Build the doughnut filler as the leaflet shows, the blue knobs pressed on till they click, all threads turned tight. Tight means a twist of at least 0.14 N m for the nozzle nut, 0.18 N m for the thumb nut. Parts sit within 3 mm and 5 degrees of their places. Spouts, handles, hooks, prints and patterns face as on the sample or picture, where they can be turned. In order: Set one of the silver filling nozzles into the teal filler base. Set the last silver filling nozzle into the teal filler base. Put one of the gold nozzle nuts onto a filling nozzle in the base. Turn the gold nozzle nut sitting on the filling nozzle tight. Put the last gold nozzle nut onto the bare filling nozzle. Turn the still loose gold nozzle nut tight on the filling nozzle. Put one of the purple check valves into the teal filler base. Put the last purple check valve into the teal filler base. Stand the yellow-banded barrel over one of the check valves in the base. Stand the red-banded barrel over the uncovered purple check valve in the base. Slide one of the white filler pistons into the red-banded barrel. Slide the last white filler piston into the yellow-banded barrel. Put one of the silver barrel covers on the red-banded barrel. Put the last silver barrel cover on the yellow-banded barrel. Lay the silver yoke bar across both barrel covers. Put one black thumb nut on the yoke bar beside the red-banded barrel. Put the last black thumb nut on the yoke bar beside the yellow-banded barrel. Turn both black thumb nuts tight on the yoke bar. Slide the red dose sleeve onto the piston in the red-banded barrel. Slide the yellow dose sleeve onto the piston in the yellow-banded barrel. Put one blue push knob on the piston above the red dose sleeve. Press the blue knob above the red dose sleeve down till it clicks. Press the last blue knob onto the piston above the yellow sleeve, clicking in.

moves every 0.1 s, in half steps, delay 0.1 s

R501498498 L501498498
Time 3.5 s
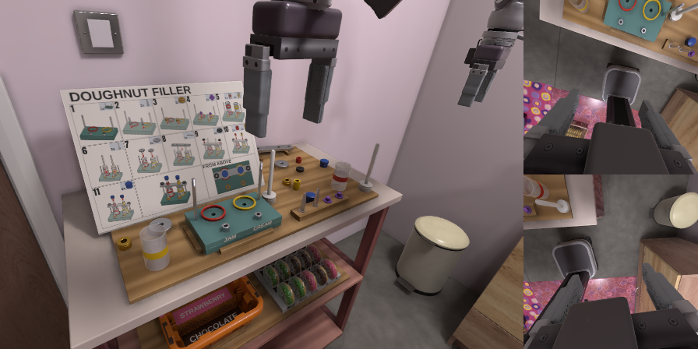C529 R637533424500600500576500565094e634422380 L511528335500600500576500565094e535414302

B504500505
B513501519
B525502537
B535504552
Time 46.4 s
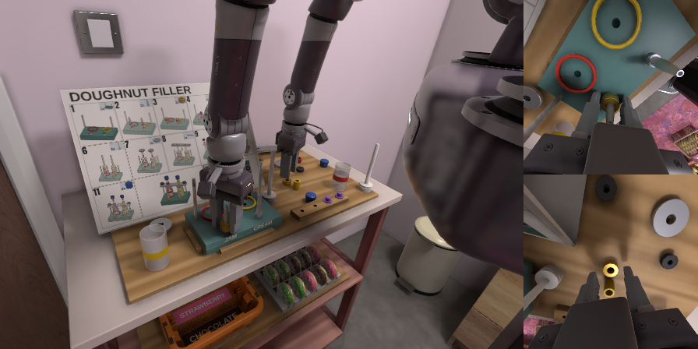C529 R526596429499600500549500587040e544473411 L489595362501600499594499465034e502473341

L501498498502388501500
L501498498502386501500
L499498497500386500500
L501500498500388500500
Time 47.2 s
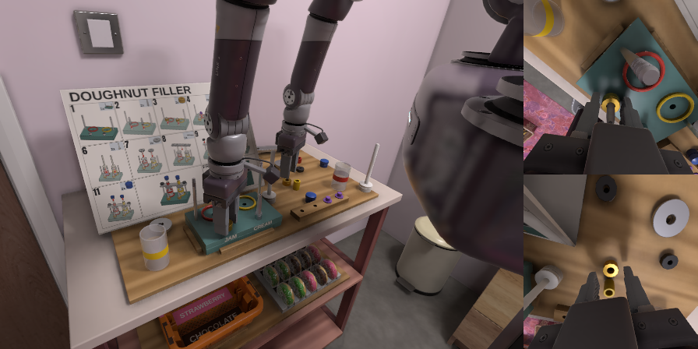C529 R526596429499600500549500587040e544473411 L489595362501600499517501598034e502473341

L501498498500386500500
L499498497499386502500
L500498496499386502500
L502498496502388501500
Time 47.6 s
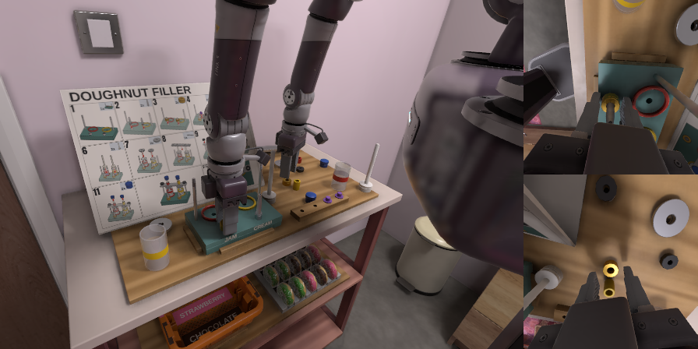C529 R526596429499600500549500587040e544473411 L489595363501600499447501585034e502473341

L501498498502388501500
L501498498500386500500
L501498498499388502500
L501498498499394502500
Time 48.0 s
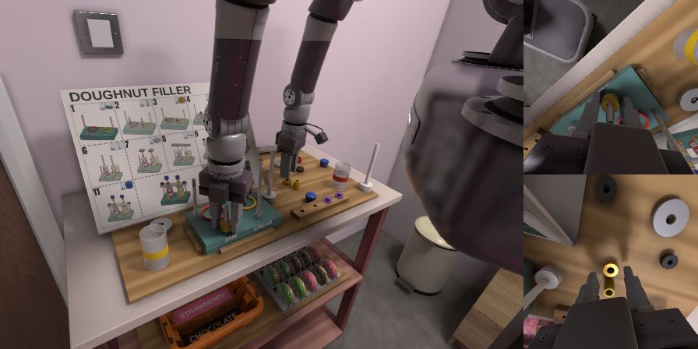C529 R526596429499600500549500587040e544473411 L489595363501600499400501509034e502473341

L502500496500432500500
L502500496500474500500
hold
L501498498500500500467
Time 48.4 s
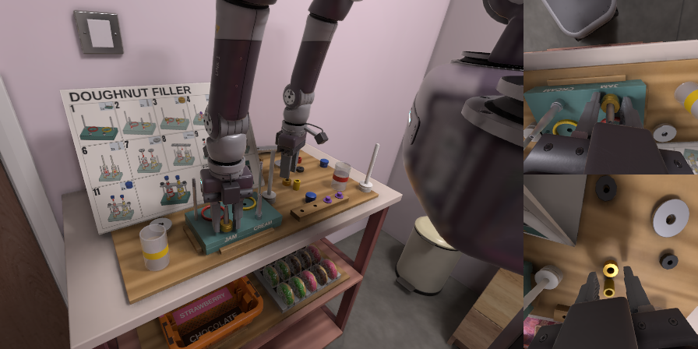C529 R526596429499600500549500587040e544473411 L489595362501600499405500468034e502473341

hold
hold
hold
hold
hold
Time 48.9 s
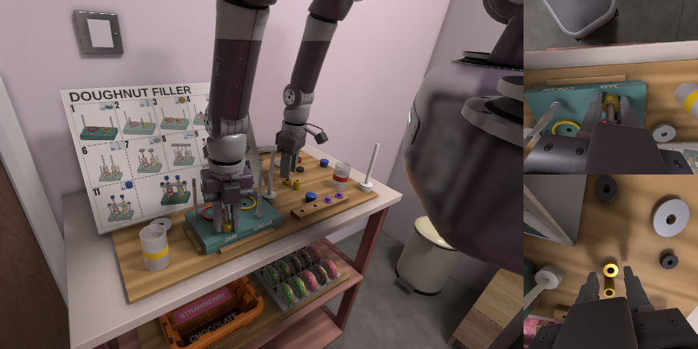C529 R526596429499600500549500587040e544473411 L489595362501600499405500468027e502473341

hold
hold
L500498496
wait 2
L500498496500546500500
L500498496500590500500
L500498496501608498500
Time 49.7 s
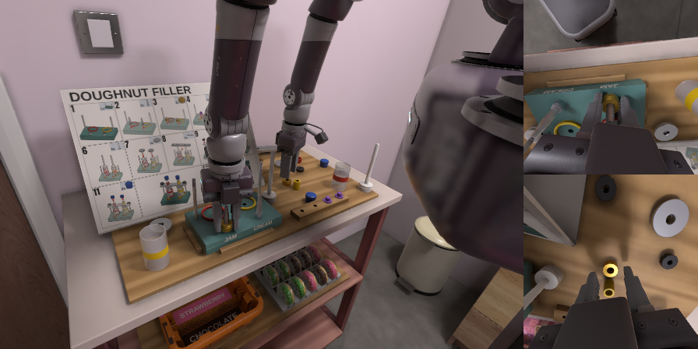C529 R526596429499600500549501587040e544473411 L489595362501600499402500480027e502473341

L502498496501610498500
L502498496501612498500
L502498496500610500500
L502498496500612500500
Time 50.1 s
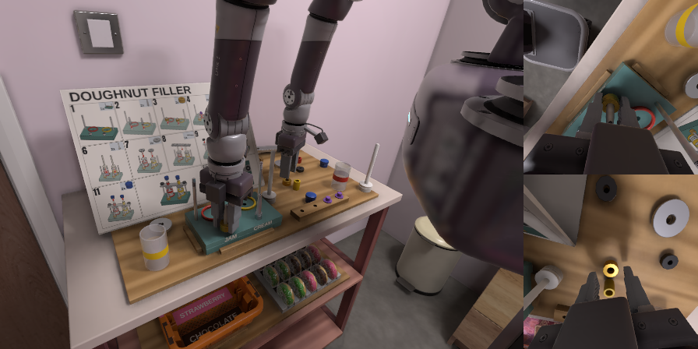C529 R526596429499600500549500587040e544473411 L489595362500600499417501555027e502473341

L502498496501610498500
L502498496501610498500
L502498494500610500500
L502498494500610500500
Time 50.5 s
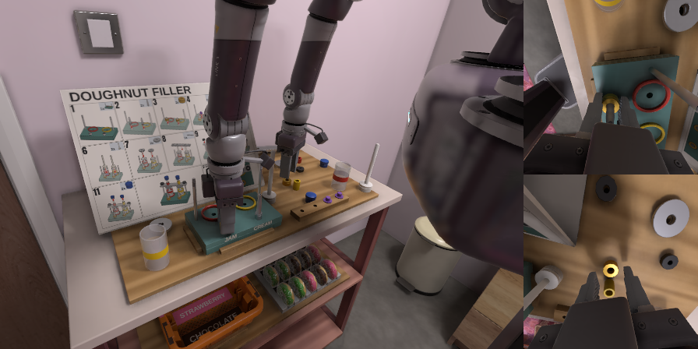C529 R526596429499600500549500587040e544473411 L489595363501600500482500598027e502473340

L502498494498610499500
L502498494498608499500
L502498494500610500500
L501498494500612500500
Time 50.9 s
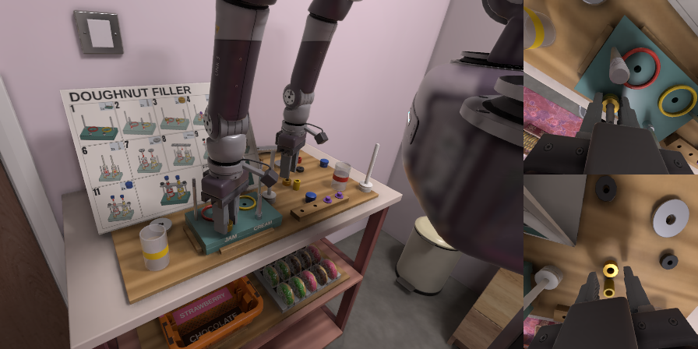C529 R526596429499600500549501587040e544473411 L489595363500600499557500582027e502473340

L500498496500612500500
L499498497500612500500
L499498497500610500500
L501498498500612500500
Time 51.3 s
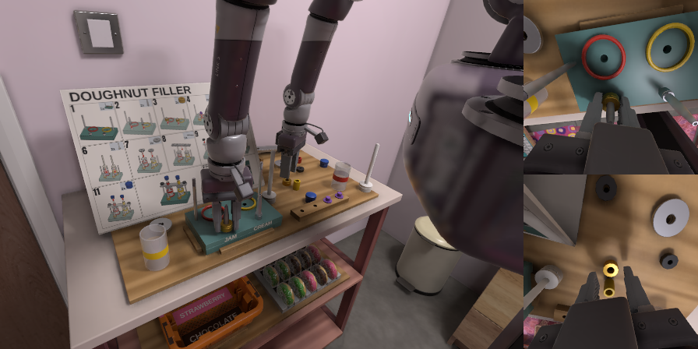C529 R526596429499600500549500587040e544473411 L489595362501600499599500516028e502473340

L501498498500612500500
L502498496500612500500
L502498496500606500500
L502498496500568500500
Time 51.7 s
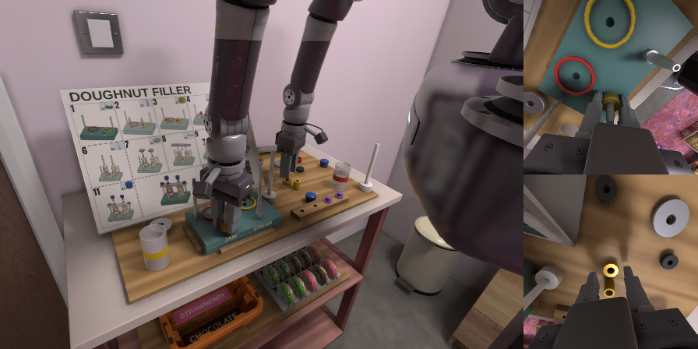C529 R526596429499600500549500587040e544473411 L489595362500600499573499432027e502473340

hold
hold
hold
L503500497501504498510
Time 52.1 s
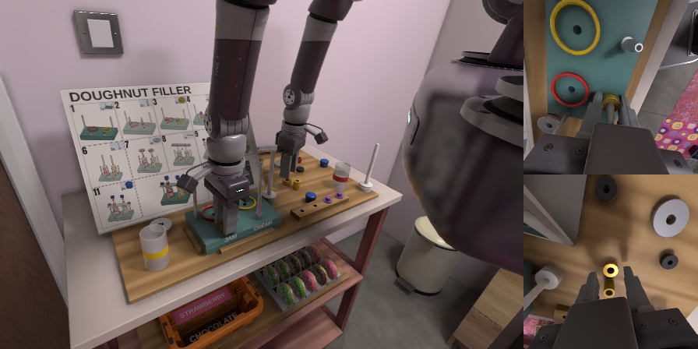C529 R526596429499600500549500587040e544473411 L488595362500600499560499420027e502473340

L503500497501504498506
L502498496500502500500
hold
R501506498 L501498498500474500500
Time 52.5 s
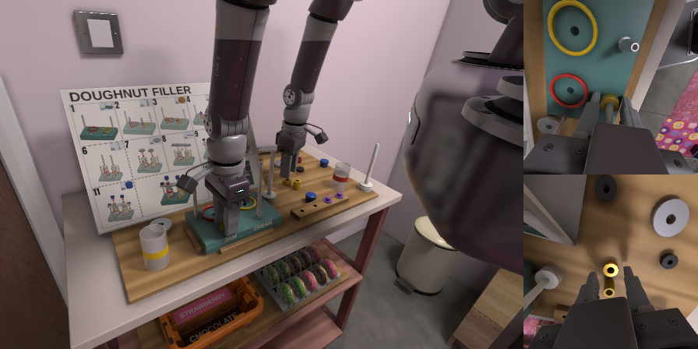C529 R526596429499600500549500587040e544473411 L489595362500600499558499419033e502473340

R501520498 L501500498500430500500
R501528498 L501498498500398500500
R502532496 L501498498500390500500
R502526496 L501498498500386500500
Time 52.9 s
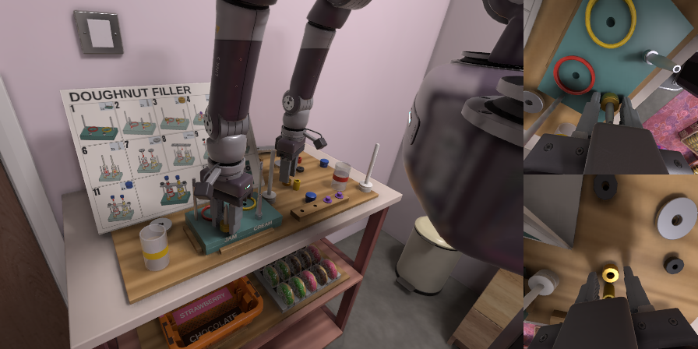C529 R526601429499600500549501587040e544477411 L489595362500600499591499459033e502473340

R501512498 L501498498500386500500
R501502498502500501460 L500490496500412500500
L500478496500454500500
L506466487
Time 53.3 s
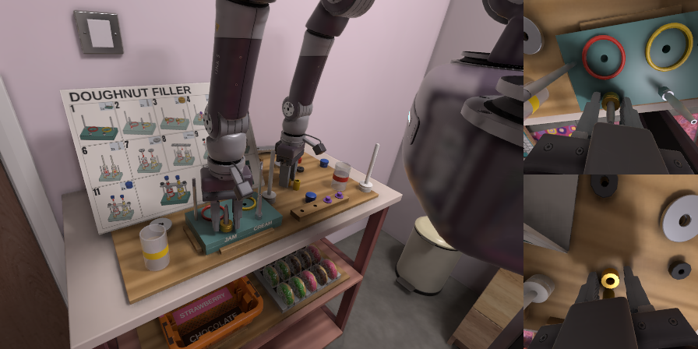C529 R526604429499600500549500587027e543481411 L489594362501600499596500528033e502472340

L512458472
L518460449
L520466424
R501490498 L516470409500500500500
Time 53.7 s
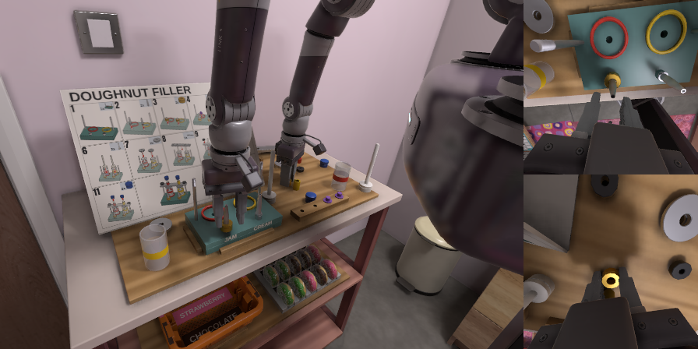C529 R526604429499600500549500587026e543481411 L491586355500600499596500530033e503463338

R499478497 L505474402
R498458490500498500500 L490476402e475470443
R492442477501492498500 L472480403e472480429
R488430458501486498500 L458486410e470490424
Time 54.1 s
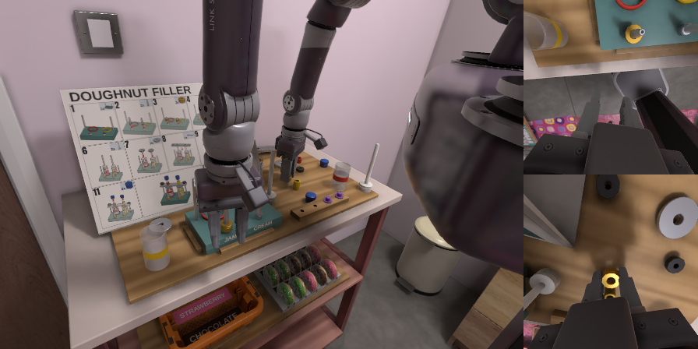C529 R526596427499600501547500588026e543473410 L490580333500600500595500530033e498454324

R486424437498478499500 L446494418e464498428
R487434420498472499500 L445498435
R487450405498466499500 L450500450
R486468396498462499500 L466500468
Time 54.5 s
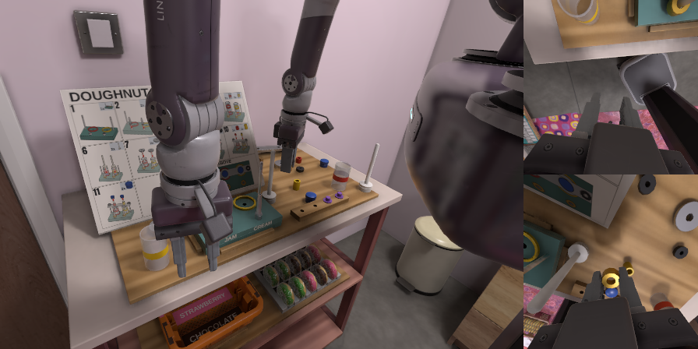C529 R523583411499600501529499596026e539459399 L480580319501600500595499530033e491454311

R486476396498462499500 L484498487
R481478398500462500500
R471480400499462502500
R457480407497462501500
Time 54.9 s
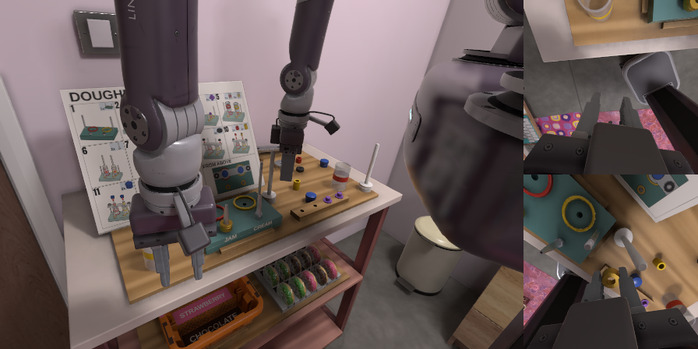C529 R518578390499600501502499600026e534453384 L478580317501600500595499530033e489454310

R442480418498464499500 L501500498
R437484434498470499500
R443490451500476500500
R462494473499486502500
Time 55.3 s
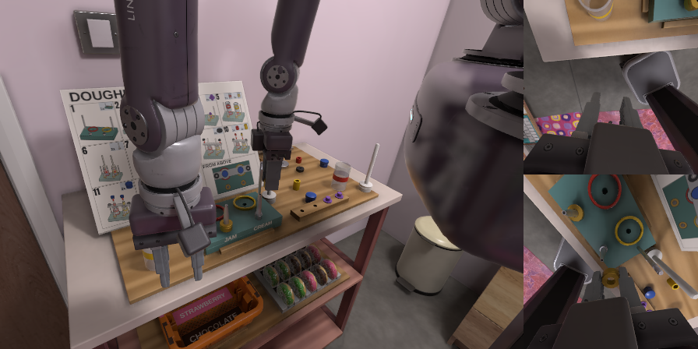C529 R508575377500600500481499598026e529452373 L478580317501600500595499530033e489454310

R481496488
R496496498499498502500
R502498501
hold
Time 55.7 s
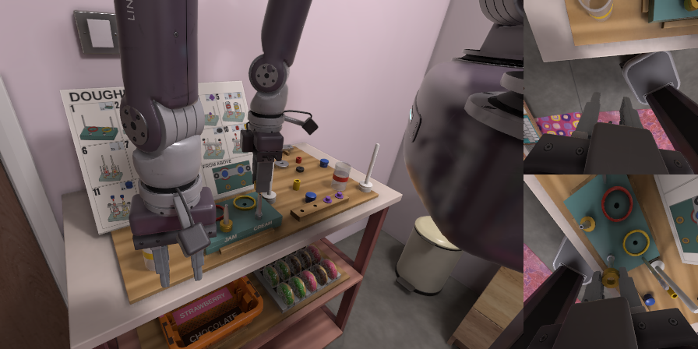C529 R504575374499600500476500597026e528452370 L478580317501600500595500530033e489454310

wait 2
L502498501
hold
R504498502 L504498502
hold
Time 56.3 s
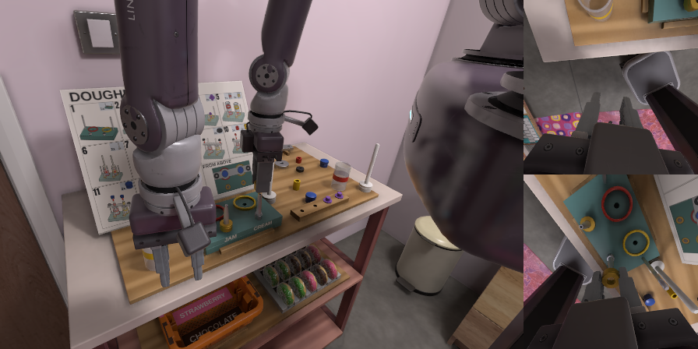C529 R504575374499600500477500597026e528452370 L478580317501600500595500530033e489454310

hold
R501510498
R501522498
R503524499
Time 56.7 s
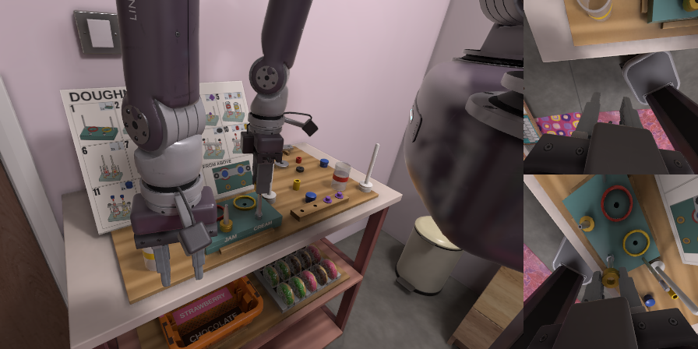C529 R504577374499600500477500597026e527454371 L478580317501600500595500530033e490454310

R502520501
R502526501
R503536499
R503546499
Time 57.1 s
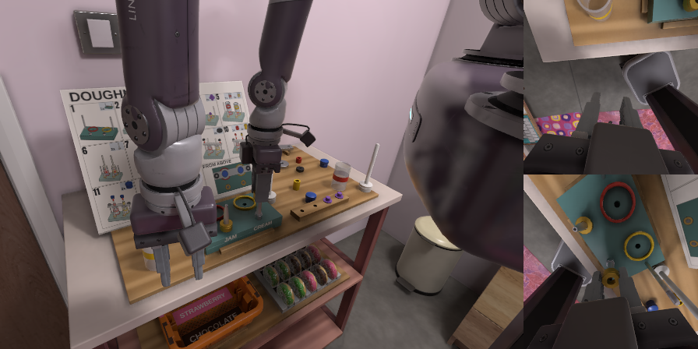C529 R504583375499600500477500597026e526458371 L478580317501600500595500530033e490454310

R503548499500500500500
R503542499
R503532499
R502516501
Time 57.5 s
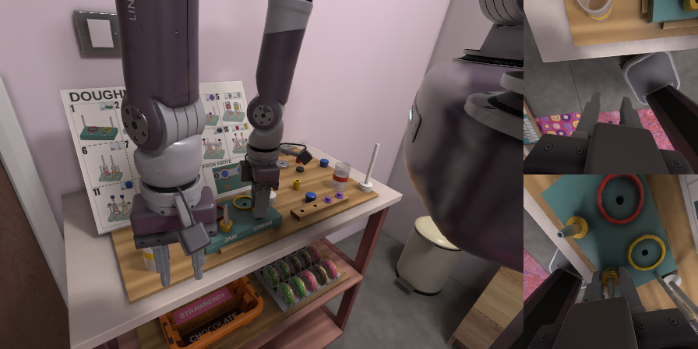C529 R504593374500600500477500597026e523469371 L478580317501600500595500530033e490454310

hold
hold
hold
R500500500500546500500
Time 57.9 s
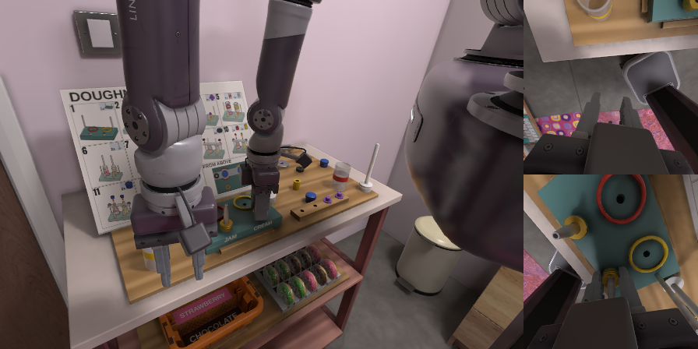C529 R504593374500600500477500597026e523469371 L478580317501600500595500530033e490454310

R500500500500592500500
R500502500500614500500
R500502500500614500500
R500502500500616500500
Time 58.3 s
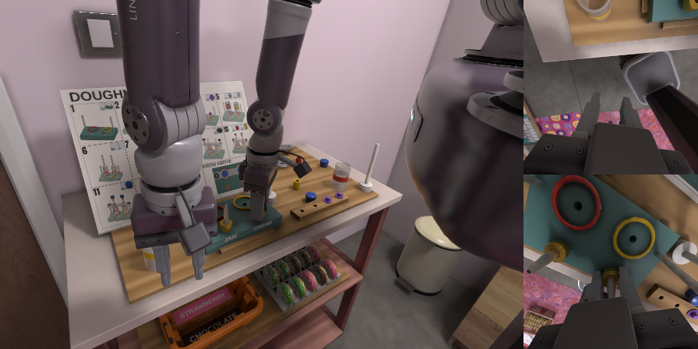C529 R504594374500600500548500588026e523469371 L478580317501600500595500530033e490454310

R500502500500614500500
R500502500500616500500
R500502500500614500500
R500502500500614500500
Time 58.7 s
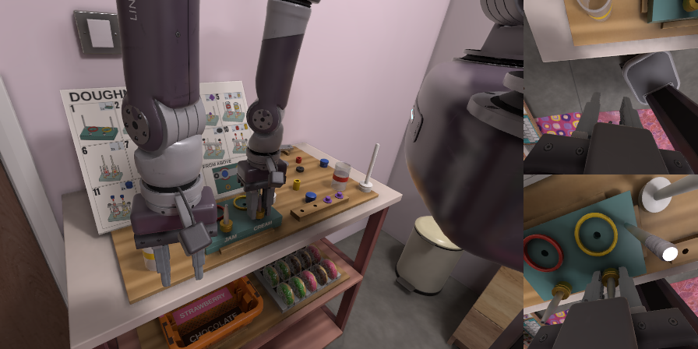C529 R504594374500600500594500535026e523469371 L478580317501600500595500530033e490454310

R500502500500616500500e504504500
R500502500500614500500
R500502500500616500500
R500502500500614500500 L500498500
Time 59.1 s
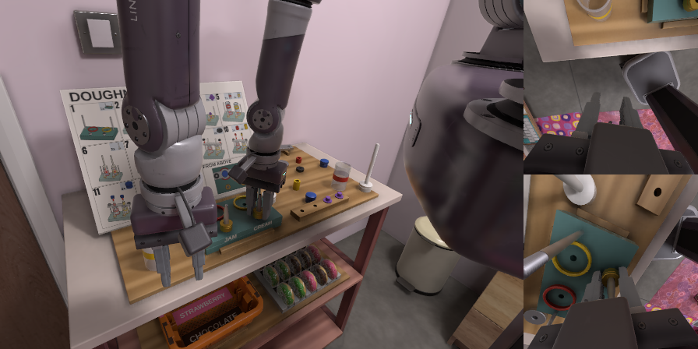C529 R504594374500600500589500454026e523469371 L478580317501600500595500530033e490454310

R500502500500614500500
R500502500500614500500
R500502500500606500500
R500502500500568500500
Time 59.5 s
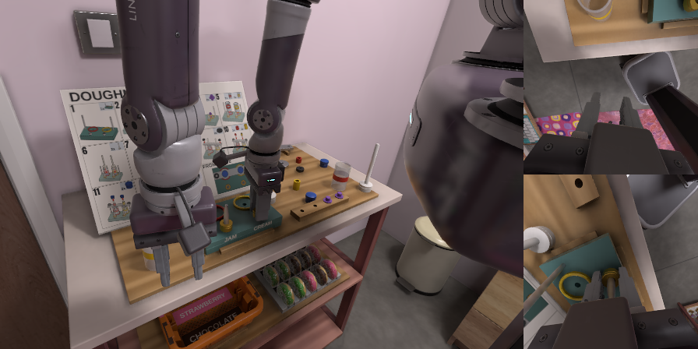C529 R504594374499600500518500402026e522469372 L478580317501600500595500530033e490454310

R500502500500528500500
hold
hold
R500502500500500500510
R500502500500500500507
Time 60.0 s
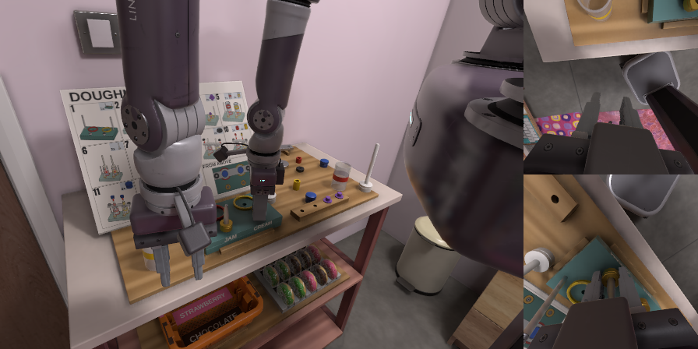C529 R504594374499600500506500400026e522469372 L478580317501600500595500530033e490454310

hold
hold
R504498500500492500500
R504498500500454500500
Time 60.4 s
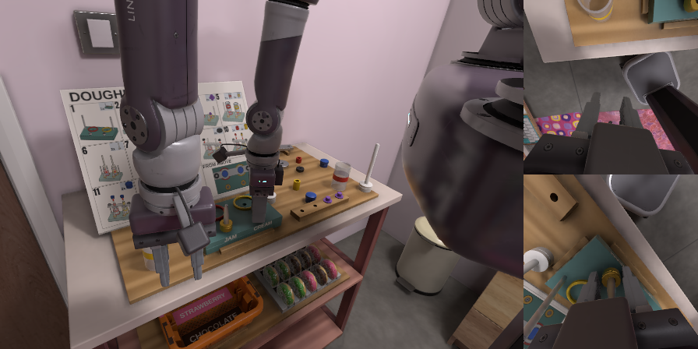C529 R504594374500600500507500400036e522470372 L478580317501600500595499530033e490454310

R503498499500414500500
R501498498500392500500
R500498500500388500500
R502498501500386500500e506502501 Le499500502
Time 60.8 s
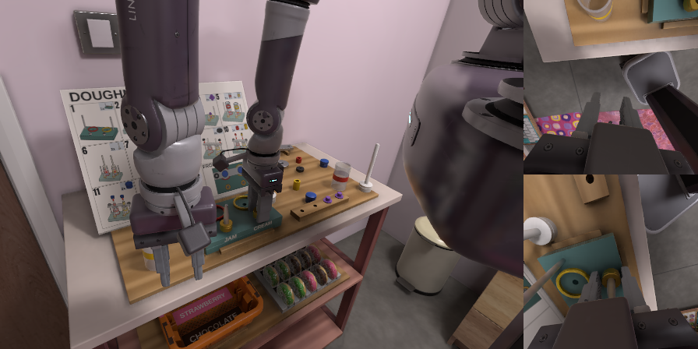C529 R504594374500600500563500423033e522470371 L478580317501600500595499530033e490454310

R503498499500386500500
R503498499500386500500
R503498499500388500500
R502498501500386500500
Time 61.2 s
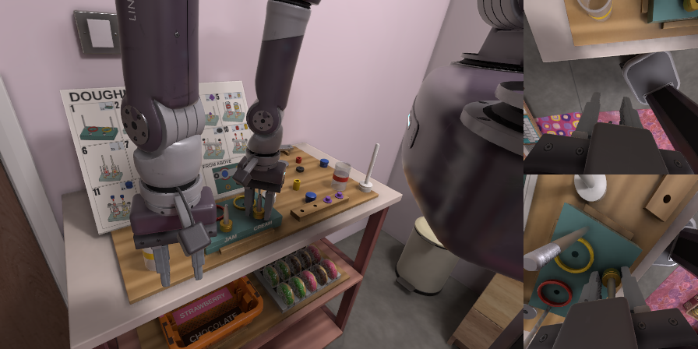C529 R504594374500600500600500494033e523470371 L478580317501600500595499530033e490454310

R502498501500384500500
R503500499500386500500
R503500499500386500500
R502498501500388500500
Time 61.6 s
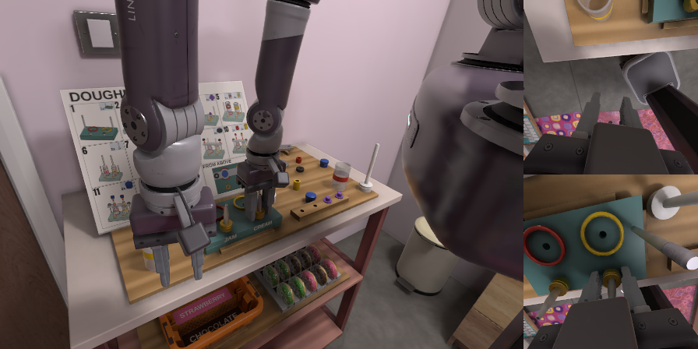C529 R504594374500600500571500570033e522470371 L478580317501600500595499530033e490454310

R502496501500388500500
R503498499500388500500
R503498499500386500500
R503498499500386500500
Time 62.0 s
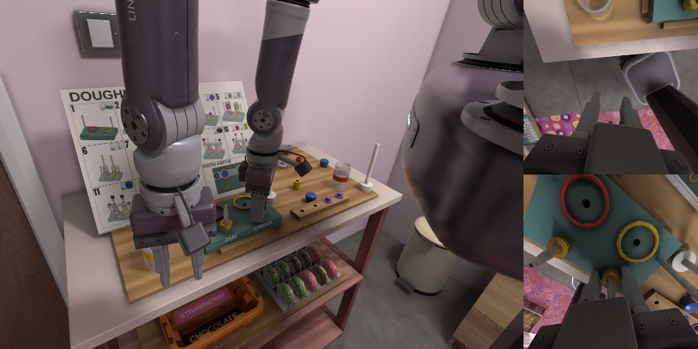C529 R504594374500600500497500600033e522469371 L478580317501600500595499530033e490454310

R502498501500388500500
R502498501500386500500
R502498501500386500500
R503498499500386500500
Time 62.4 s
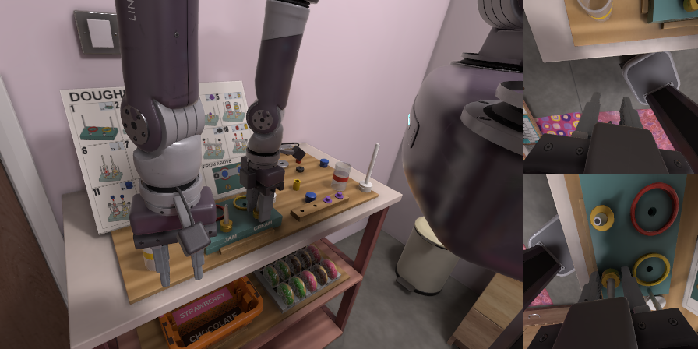C529 R504594374500600500424500565033e522469372 L478580317501600500595499530033e490454310

R503498499500388500500
R502498501501388503500
R500498500499388502500
R503500499500388500500
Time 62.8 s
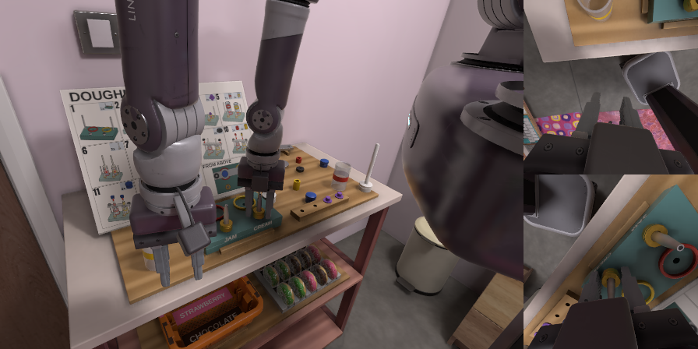C529 R504594374499600500401499488033e522469372 L478580317501600500595499530033e490454310

R503500499500386500500
R502498501500386500500
R502498501500394500500
R502498501499432502500
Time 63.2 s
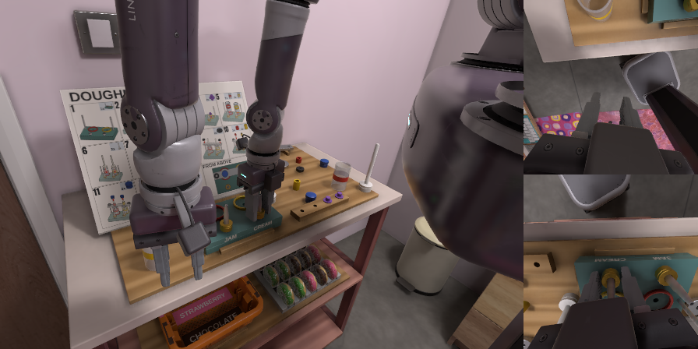C529 R504594374500600500433500425033e522469372 L478580317501600500595499530033e490454310

Re512506497
hold
R501498498502500501467
hold
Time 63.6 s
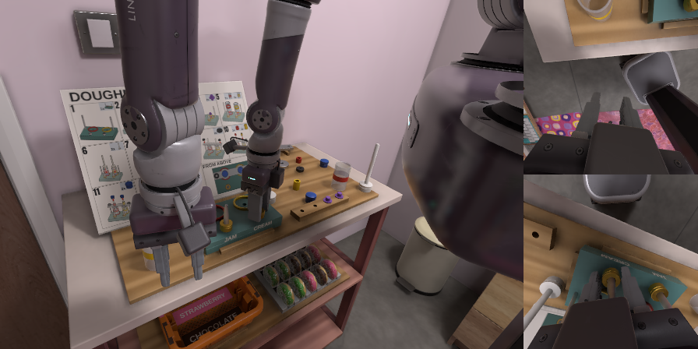C529 R504594375500600500459499409033e523469371 L478580317501600500595500530033e490454310

hold
hold
hold
hold
R502498501500546500500
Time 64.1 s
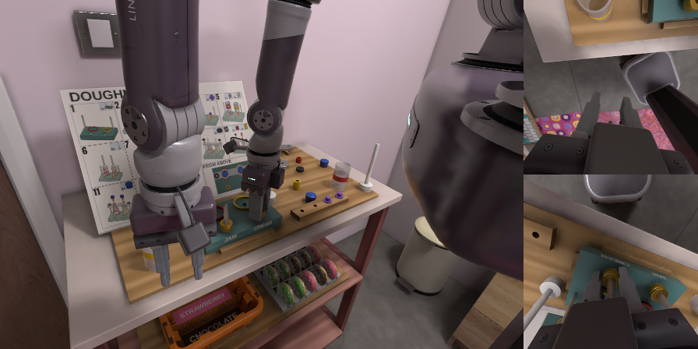C529 R504594374500600500459500409026e523469371 L478580317501600500595500530033e490454310

R502498501500592500500
R502498501500614500500
R500498500500612500500
R500498500500614500500
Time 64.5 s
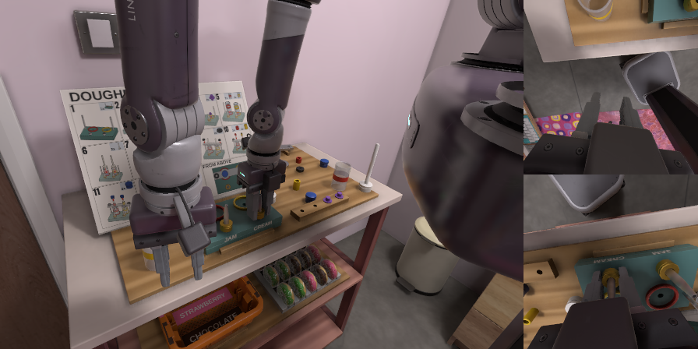C529 R504594374500600500408500460026e523469371 L478580317501600500595499530033e490454310

R500498500500614500500
R500498500500614500500
R500498500500614500500
R500498500500612500500
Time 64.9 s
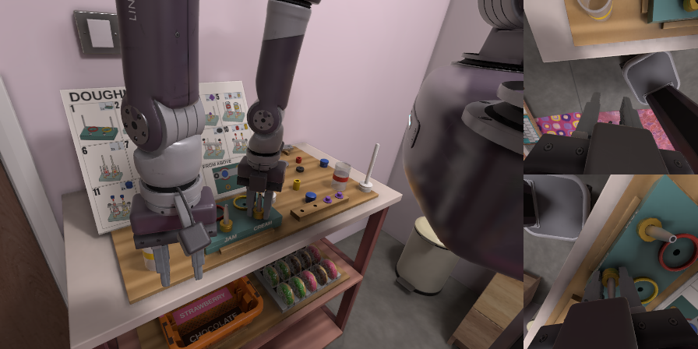C529 R504594374500600500409500540026e523470371 L478580317501600500595500530033e490454310

R500498500500614500500
R500498500500614500500
R500498500500614500500
R500498500500614500500
